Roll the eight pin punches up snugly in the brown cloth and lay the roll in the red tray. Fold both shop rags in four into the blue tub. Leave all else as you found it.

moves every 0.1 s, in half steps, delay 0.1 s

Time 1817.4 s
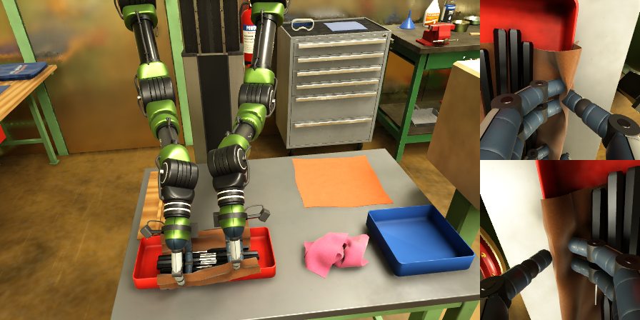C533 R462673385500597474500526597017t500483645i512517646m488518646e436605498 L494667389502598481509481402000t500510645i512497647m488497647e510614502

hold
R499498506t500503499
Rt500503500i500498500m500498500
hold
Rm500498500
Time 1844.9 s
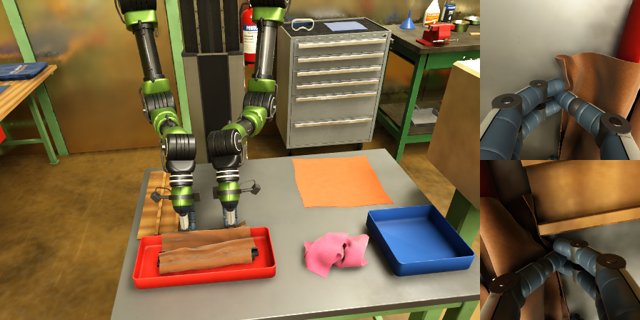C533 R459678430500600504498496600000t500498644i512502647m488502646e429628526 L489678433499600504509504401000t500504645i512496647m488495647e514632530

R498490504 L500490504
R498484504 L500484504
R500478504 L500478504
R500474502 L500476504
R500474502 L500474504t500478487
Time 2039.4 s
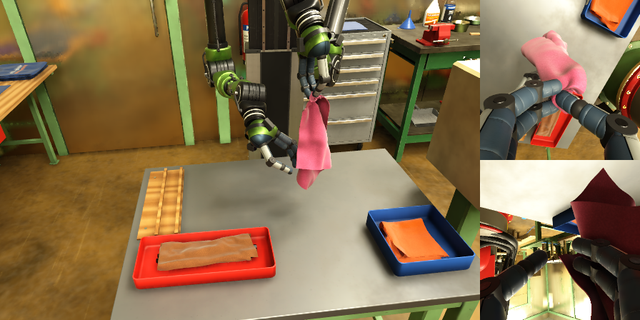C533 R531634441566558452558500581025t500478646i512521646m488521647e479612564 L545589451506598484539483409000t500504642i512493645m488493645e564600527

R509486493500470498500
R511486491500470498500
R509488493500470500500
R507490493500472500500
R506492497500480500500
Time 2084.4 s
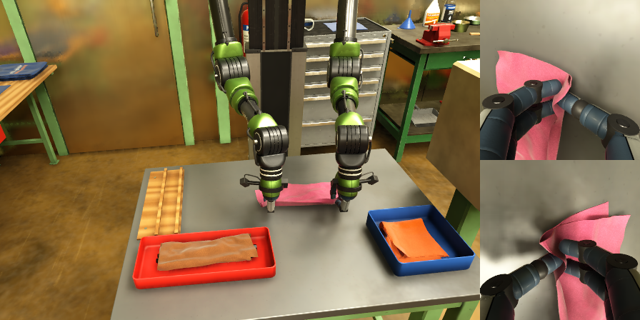C533 R518676455501590543502457590000t500494642i512508645m488508644e492601527 L569676453498590544503544410000t500505641i512493644m488494644e582604529

R500496496480500500500t500489504i500508502m500507502 L500496496482500500500t500511504i500492502m500491502
R497496494478500500500t500484504i500513502m500512502 L499496492478500500500t500516504i500487502m500486502
R497498492476500500500t500490503i500509502m500508502 L499498492476500498500t500510503i500492502m500492502
R499498492476500500500t500493501i500507501m500508501 L499498492476500498500t500508501i500492501m500493501
R499498492476500502500m500504500 L499498492474500498500t500504500i500496500m500496500
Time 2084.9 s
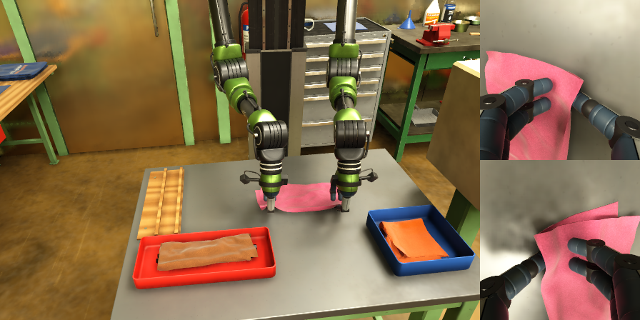C533 R518676453501595531503469595019t500481646i512518647m488517647e490604533 L569676451498595532503532405019t500519646i512483646m488483647e583607536

R499498492476500502500t500496500i500504500m500505500 L497498492474500500500t500505500i500495500m500495500
R499498490474500500500m500503500 L497498492476500500500
R499498490478500500500 L499496490478500500500
R499498488482500500500 L499496488482500500500
R499496488486500501500 L499496488486500499500
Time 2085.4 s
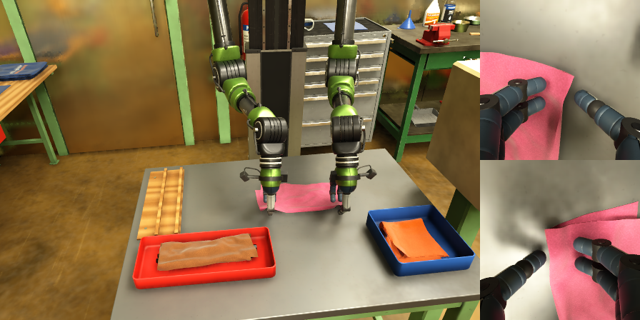C533 R518676450500599515503485599029t500476646i512523647m488523647e489607540 L569676449499599515504516401030t500524646i512477647m488477647e584609543

R499496486486500501500 L499496488486500499500
R501494488486500501500 L499494488488500499500
R499490490488500499500 L499492490488500499500
R499482494488500499500 L499484494488500499500
R500474498 L500474496
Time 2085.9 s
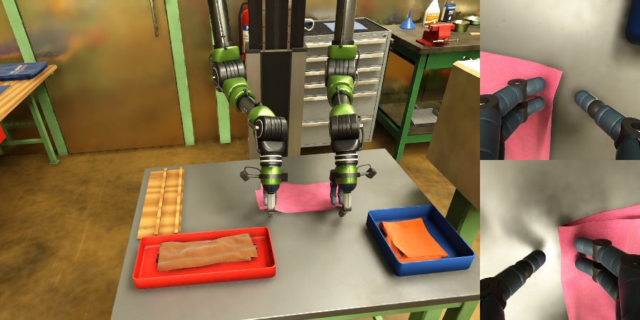C533 R518675447500600506503494600030t500476646i512523647m488523647e488608542 L569675446500600506504506400030t500524646i512477647m488477647e584610545

R500466500492500501500 L500466498492500501500
R498460500494500501500m500499500 L498460500494500501500t500499500i500501500m500501500
R495462508498500498500 L495462506
R490466519501500494500t500501500i500499500 L491464513
R481470536503500492500 L482466522498498500500t500499500i500501500
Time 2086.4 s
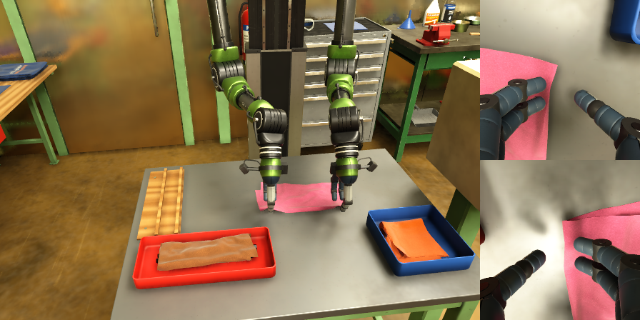C533 R518669447500600500503500600029t500476646i512523647m488522647e487608545 L568669445500600501504501400029t500524646i512477647m488477647e584610548

R474472550505500490500m500499500 L472468529t500499500m500501500
R467474563505500490500i500499500 L463470537i500501500
R464476569507500489500t500502500 L459472542t500499500
R464480571507500489500t500501500i500499500m500499500 L461474542i500501500m500501500
R466482567507498489500t500502500 L463478539500498500500t500499500
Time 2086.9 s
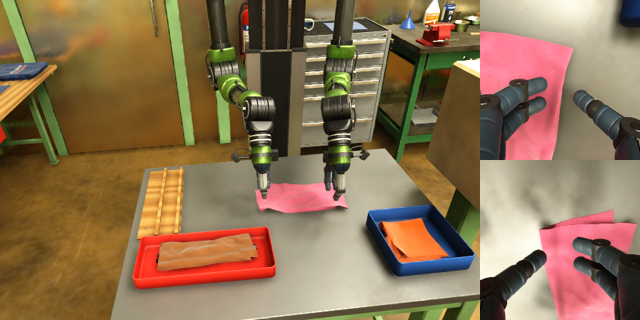C533 R513664456507600503503496600027t500477646i512522647m488521647e483611554 L563663450500600500504500400027t500523646i512479647m488478647e584611552

R473488555507498489500i500499500m500499500 L471484533t500499500i500501500m500501500
R479490540505500492500 L478488524
R488494525505500494500 L487494515
hold
hold
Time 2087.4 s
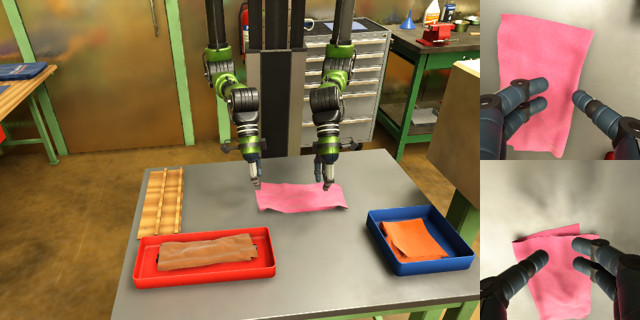C533 R508661466513599507502492600024t500479646i512521647m488520647e479612563 L557660456500600500505500400025t500521646i512480647m488479647e584612556

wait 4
R498500502 L500498504
hold
hold
hold
R502504502498498496500t500498500i500501500m500501500 L500498502
R504510502495496494500t500497500i500502500m500502500
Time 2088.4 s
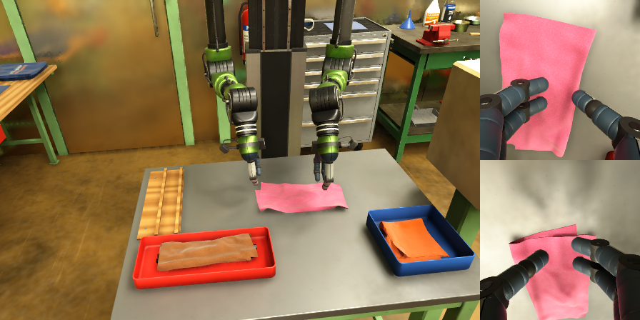C533 R507661467514599509502491600024t500479646i512520647m488520647e479612563 L557660457500600500505500400025t500521646i512480647m488480647e584612556

R510520503495494492500
R514530503493492491500t500497500i500503500m500503500
R518538502493492491500i500502500m500502500
R518542502493492491500t500498500i500502500m500503500
R516540501495494490500m500502500
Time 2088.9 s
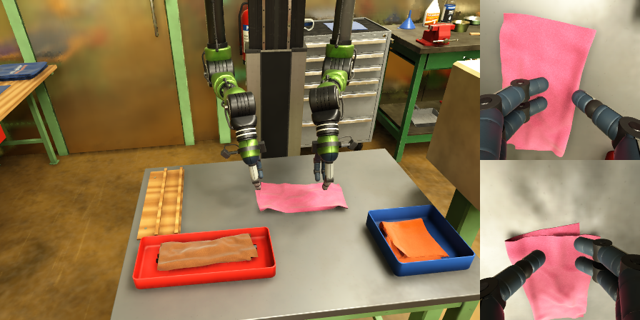C533 R509666467519598506497494600031t500475646i512523647m488523647e479612565 L557660457500600500505500400025t500521646i512480647m488480647e584612556

R512538501495494490500i500501500
R506532501
R502528502
R502524502498498498500
R500522502
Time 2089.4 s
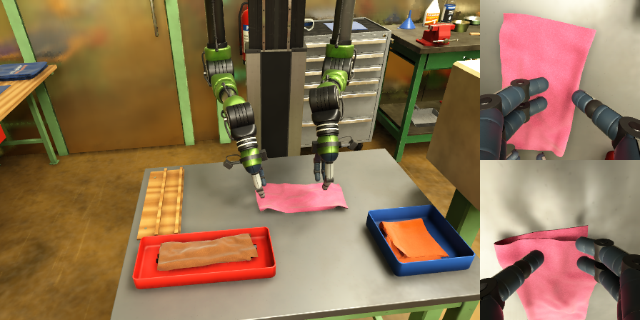C533 R512673467524597504493497600033t500474646i512525647m488525647e479612566 L557660457500600500505500400025t500521646i512480647m488480647e584612556

R500520502
R500516502
R500512502
R500508502t500498500i500502500m500501500
R500506502
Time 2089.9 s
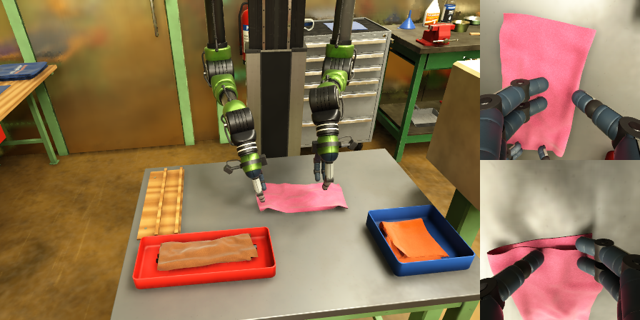C533 R512677467524597504493498600033t500474646i512525647m488525647e479612566 L557660457500600500505500400025t500521646i512480647m488480647e584612556

R500506500t500496500i500504500m500503500
R500506498
Rt500494500i500506501m500503500
R500504498t500494500i500506501
R500504498t500493500i500507501m500503500
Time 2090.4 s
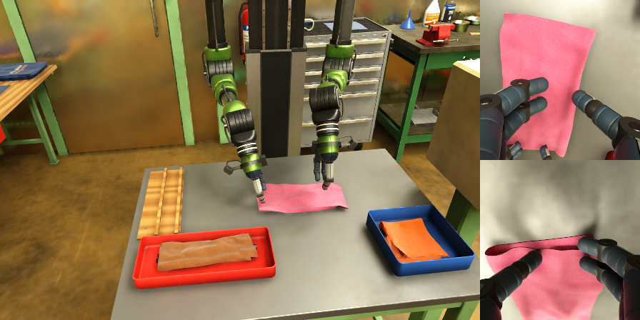C533 R512677466524597504493498600039t500472645i512527646m488528647e479612565 L557660457500600500505500400025t500521646i512480647m488480647e584612556

R500504498i500507501
R500504498t500494500i500508501m500503500
R500504498i500508501
Rt500495500i500510501m500503500
R500504500
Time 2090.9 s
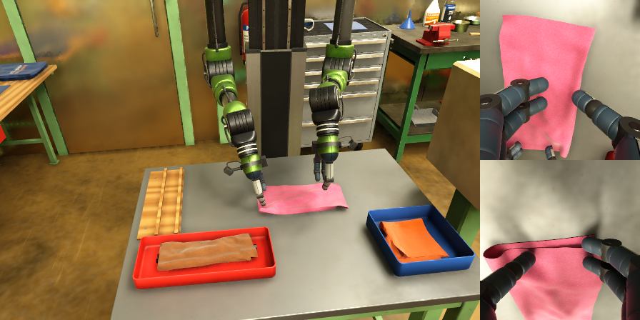C533 R512677465524597504493498600050t500465645i512531646m488532647e479612564 L557660457500600500505500400025t500521646i512480647m488480647e584612556

R500504500
Ri500507501
Rt500503500i500499500m500497499
Rt500510499i500493500m500492499
Rt500516497i500488498m500488497
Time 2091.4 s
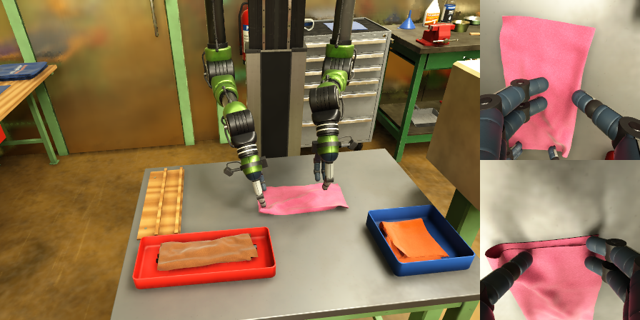C533 R512677464524597504493498600054t500463645i512535646m488533647e479612563 L557660457500600500505500400025t500521646i512480647m488480647e584612556

Rt500514497i500487498m500489498
Rt500507499i500490499m500493499
Rt500501501i500495501m500497501
R500502502498500500500
Rt500498501
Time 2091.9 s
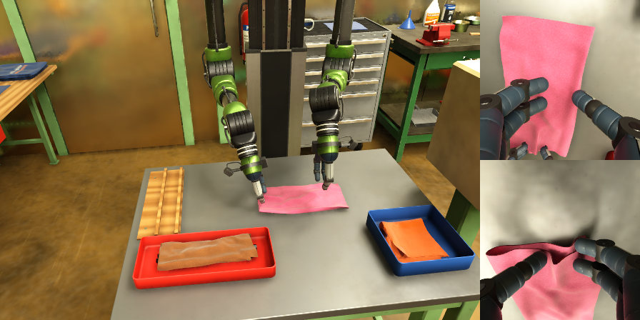C533 R512678464524597504493498600027t500478643i512523645m488520645e479612563 L557660457500600500505500400025t500521646i512480647m488480647e584612556

Rt500498501i500499501m500500501
R500502502t500497501i500501501m500502501
R500502500i500502501m500504501
R500500498t500489501i500511501m500513500
R500500498t500494501i500505501m500507500
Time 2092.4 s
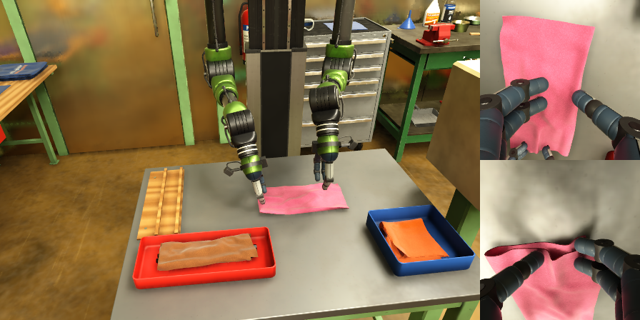C533 R512677464524597504493498600032t500474645i512524645m488523646e479612564 L557660457500600500505500400025t500521646i512480647m488480647e584612556

R500500498t500491500i500512501m500510500
R502500498t500499500i500508501m500503500
R502500498t500491500i500518501m500510500
R502500496t500498500i500511501m500502500
R500502496t500491500i500518500m500509500
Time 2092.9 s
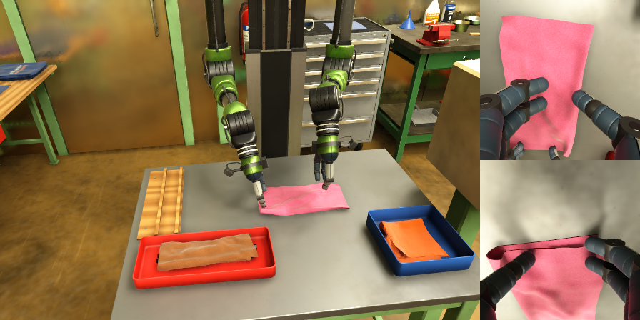C533 R512677463524597503493498600056t500463645i512537646m488536646e479612563 L557660457500600500505500400025t500521646i512480647m488480647e584612556

R500502496t500498500i500510500m500502500
R500502496t500492500i500515499m500508500
R500500496t500496500i500508500m500503500
R500500496t500490500i500511500m500507500
R502500496t500491500
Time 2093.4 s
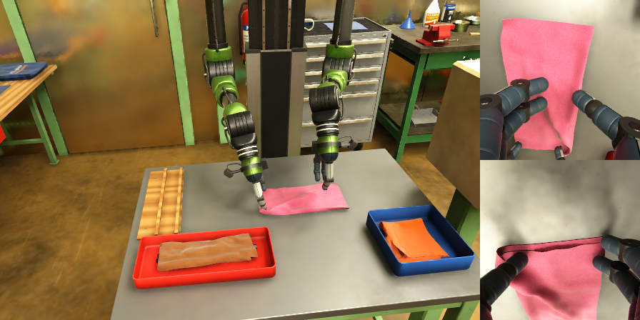C533 R512677462524597503493498600073t500456645i512551646m488542647e479612562 L557660457500600500505500400025t500521646i512480647m488480647e584612556

Rt500492500i500505500
Ri500506500
Rt500507500i500496501m500494500
Rt500518499i500486501m500487499
Rt500526497i500478500m500481498
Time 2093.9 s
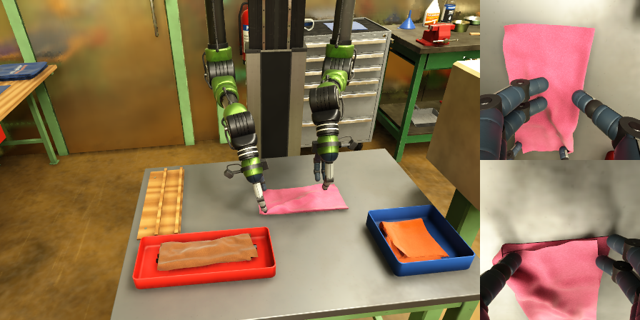C533 R512677461524597503493498600080t500453645i512556647m488544647e480612561 L557660457500600500505500400025t500521646i512480647m488480647e584612556

Rt500523496i500478499m500483498
Rt500513498i500484499m500488499
Rt500505500i500490499m500493500
Rt500501502m500496501
Rt500499502i500496500
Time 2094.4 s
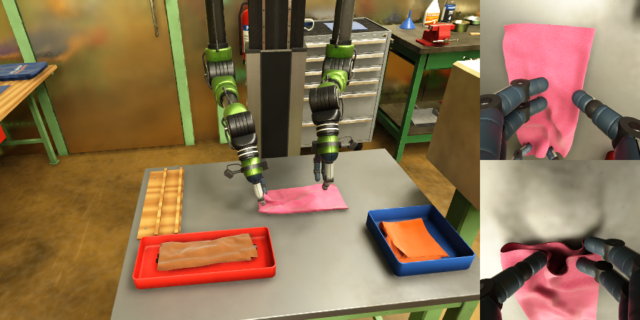C533 R512677461524597504493498600033t500478643i512532646m488523645e480612561 L557660457500600500505500400025t500521646i512480647m488480647e584612556

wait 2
Ri500498501
Rt500499501i500499501
R500498500
R500494500m500500501
R500490502
R500484502
R500480502m500499500
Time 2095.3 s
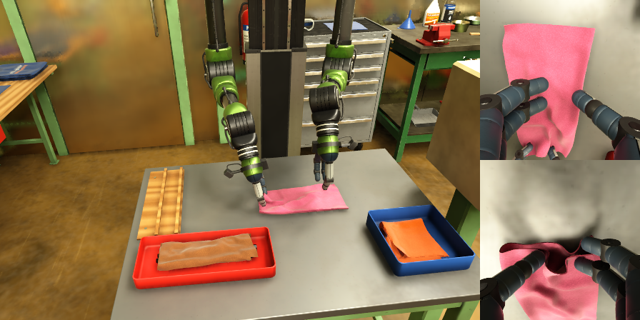C533 R512677461524597503493498600033t500476645i512530646m488522646e480612561 L557660457500600500505500400025t500521646i512480647m488480647e584612556

R498478504498502502500t500499500i500501500m500501500
R499476506496504504500t500491501i500506501m500510501
R497474512493508509500t500492500i500503500m500509500
R495468514491510511500t500484500i500510500m500517500
R492466519491510513500t500494500i500502500m500506500
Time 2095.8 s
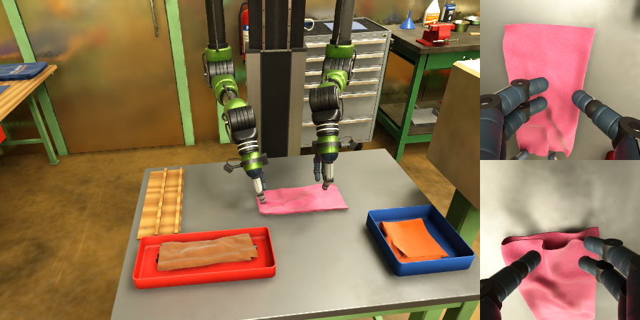C533 R512673462522598501495500600044t500469646i512533647m488529647e479612563 L557660457500600500505500400025t500521646i512480647m488480647e584612556

R490468521493510513500t500493500i500505500m500508500
R492472521493510513500t500499500i500501500m500502500
R493478517493510513500
R495484512493508511500
hold
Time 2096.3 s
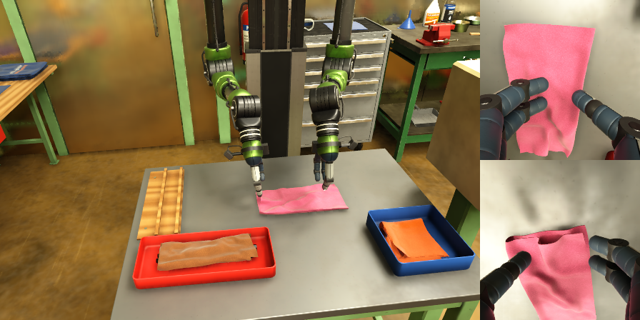C533 R510667465513599495502505600060t500461646i512538647m488538647e478612568 L557660457500600500505500400025t500521646i512480647m488480647e584612556

hold
hold
hold
R504500504492500503500t500504500i500496500m500496500
R508502503485500507500t500505499i500496499m500496499
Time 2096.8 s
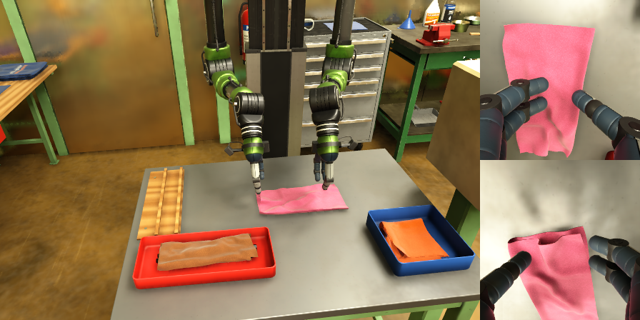C533 R510666466510599492504507600060t500461646i512538647m488538647e478612570 L557660457500600500505500400025t500521646i512480647m488480647e584612556

R514506505479502510500t500503500i500497500
R518510502475502510500t500505500i500495500m500495500
R522514502475502510500t500505500i500495500m500495500
R522518502475502510500t500509500i500492500m500492500
R518520500475500510500t500505500i500495500m500495500
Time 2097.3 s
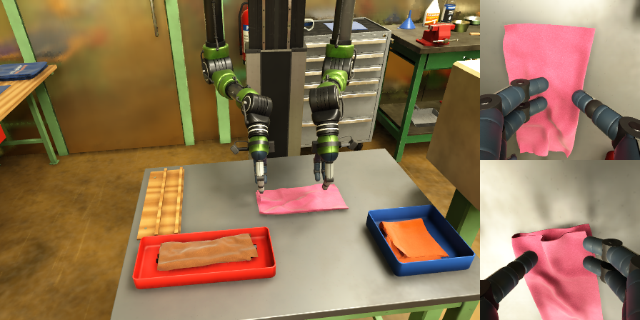C533 R512668466504597478504522598045t500469646i512531647m488531647e476612574 L557660457500600500505500400025t500521646i512480647m488480647e584612556

R514520499477500508500t500505500i500495500m500495500
R510522497482500506500t500504500i500495500m500495500
R505522494t500507498i500495499m500496499
R501522488t500501500i500498500m500498500
R500518482i500499500
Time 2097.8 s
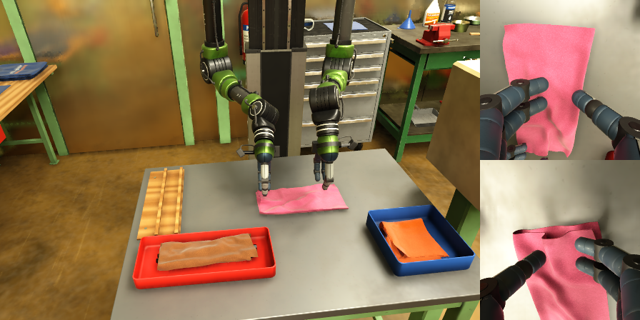C533 R515672464499594466503534594028t500478645i512523646m488523646e475612575 L557660457500600500505500400025t500521646i512480647m488480647e584612556

R498512480t500498501
R500506478
R500502478
R500500478
R500500478
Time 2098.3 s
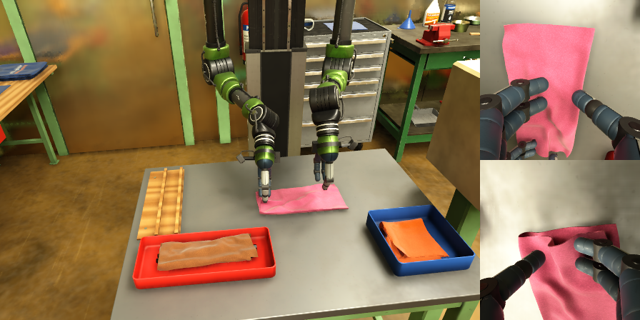C533 R515674460499594466503534594030t500476646i512523646m488523646e477612572 L557660457500600500505500400025t500521646i512480647m488480647e584612556

R500498476
R500498476
R500498476
R500498476
R502498476
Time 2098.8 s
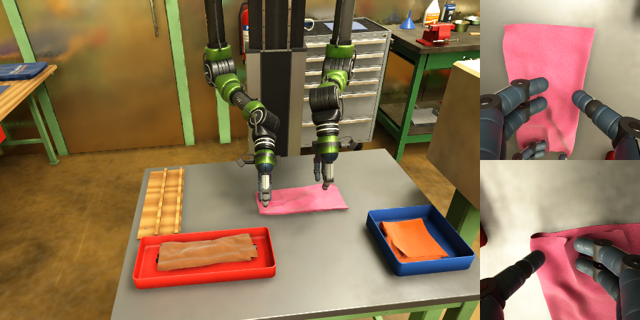C533 R515674455499594466503534594030t500476646i512523646m488523646e479612568 L557660457500600500505500400025t500521646i512480647m488480647e584612556

R502500476
R502498474
R501498470
R501498470
R501498470
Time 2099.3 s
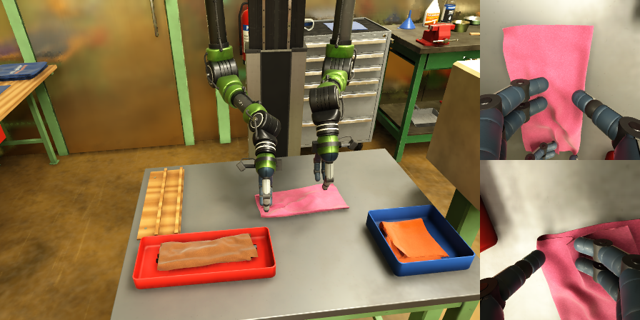C533 R515674449499594466503534594030t500476646i512523646m488523646e481612563 L557660457500600500505500400025t500521646i512480647m488480647e584612556

R500498474
R500498480
R501498486
hold
hold
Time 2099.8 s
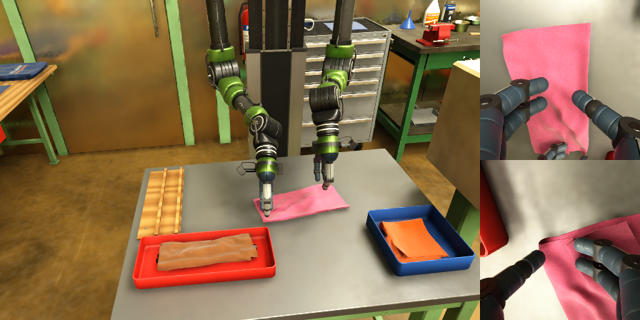C533 R515674444499594466503534594030t500476646i512523646m488523646e483612558 L557660457500600500505500400025t500521646i512480647m488480647e584612556

R500498500
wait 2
R498500504
R499502508
R497502514
R496500518
R496500520
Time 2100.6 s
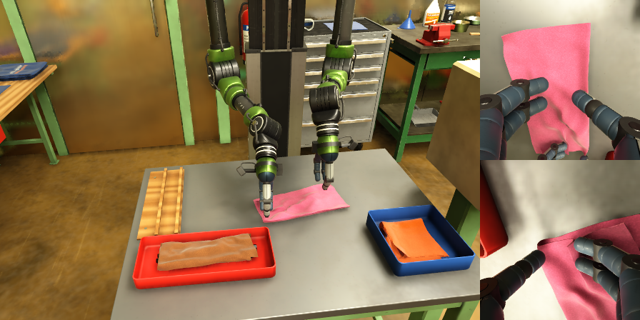C533 R515675445499594466503534594030t500476646i512523646m488523646e483612559 L557660457500600500505500400025t500521646i512480647m488480647e584612556

R494500521
R496500518
R495498516
R495500514
R497500512
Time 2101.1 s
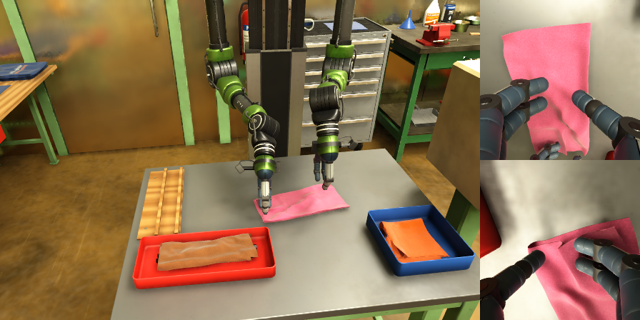C533 R514675448499594466503534594030t500476646i512523646m488523646e481612562 L557660457500600500505500400025t500521646i512480647m488480647e584612556

hold
hold
hold
hold
R500484502506498499500t500499500i500501500m500501500 L500500504500496500500t500501500i500499500m500499500
R502470504512494501500t500498500i500502500m500502500 L501502508502494500500t500502500i500498500m500498500
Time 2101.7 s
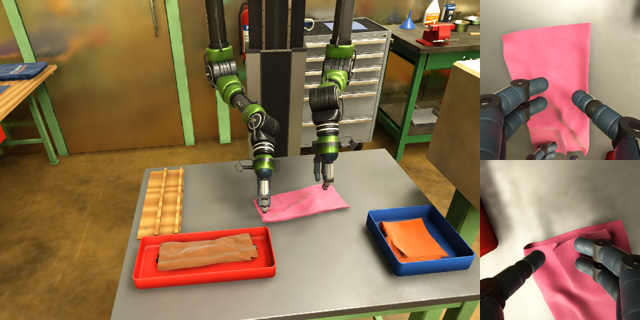C533 R514675450499594466503534594030t500476646i512523646m488523646e481612563 L557660457500600500505500400025t500521646i512480647m488480647e584612556

R506456503516492501500 L503504512502492500500
R511454507518490500500i500502500m500502500 L506506518500490500500t500503500i500497500m500497500
R517462511518488500500t500499500 L508508521500490500500i500498500
R523474514518486500500t500499500 L508510525500490500500t500503500i500497500m500497500
R532486519518484502500i500501500 L510512527500490500500i500498500
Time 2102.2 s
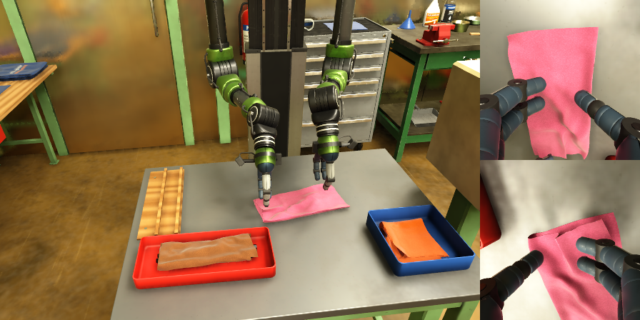C533 R515668450500597475498525597034t500474646i512525646m488525646e481612561 L558661459500600500511500401031t500525646i512477647m488477647e585612558

R538490523518484502500t500499500i500501500m500501500 L511514529500490500500t500502500i500498500m500498500
R544492526518484502500t500499500 L510514527500490500500i500498500
R547494530518484502500t500498500i500501500m500502500 L510514527500492500500t500502500i500497500m500498500
R545494528518484502500t500499500i500501500m500501500 L508512525500492500500i500498500
R540496527518484502500t500499500i500502500m500501500 L508510523500492500500t500503500i500498500m500497500
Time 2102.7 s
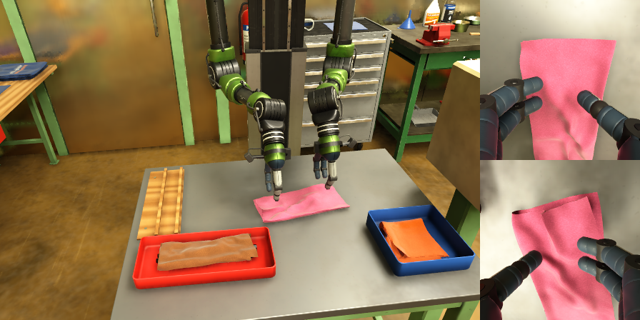C533 R522666455501599487487513598037t500472646i512526646m488527647e483611558 L560664464499600501517501402037t500527646i512473647m488474647e586612563

R534496521520484502500 L506508520500490500500
R523498516518486502500i500501500 L505506514502490500500
R515498509514490501500 L503502508i500499500
hold
hold
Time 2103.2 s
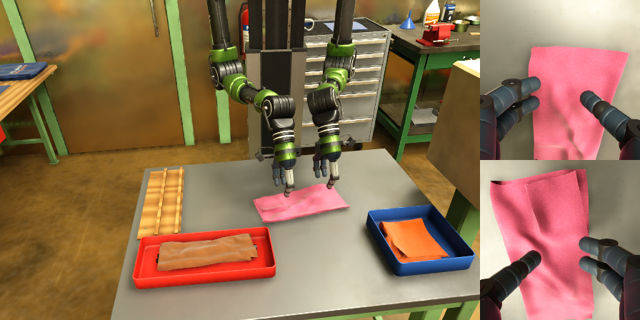C533 R529666459499600500477500597039t500471646i512528647m488527647e486611553 L561666467499600501523501403042t500530646i512472647m488471647e587612565

hold
hold
R500506502t500499500m500501500 L498506502
R500514502 L498516502
R500528500 L500528502
R500536500t500499500i500501500m500501500 L500538502
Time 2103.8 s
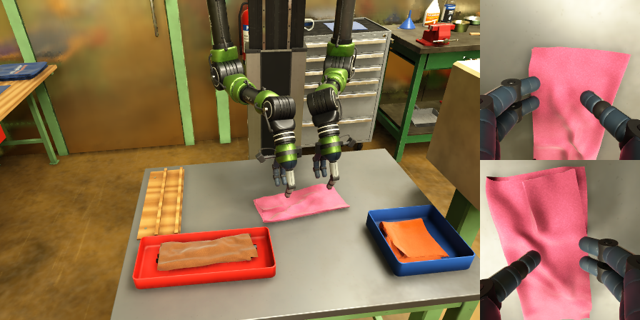C533 R529667459500600501476499597040t500471646i512528647m488528647e486610553 L561667467499600501524502403042t500530646i512471647m488471647e587612565

R498542500 L500540502
R498540500 L500540502
R498532502 L498532502
R500526502 L500528502
R500520502 L500522502
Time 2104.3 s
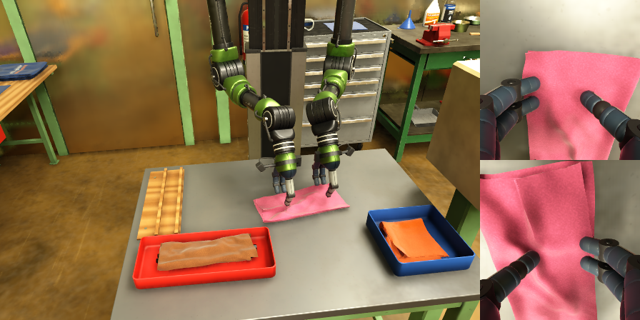C533 R529674459500600501476499597042t500470646i512529647m488529647e487610552 L561674467499600502524502403042t500530646i512471647m488471647e587612565

R500516502 L500518502
R500512502 L500512502
R500508502 L500508502
hold
L500506502
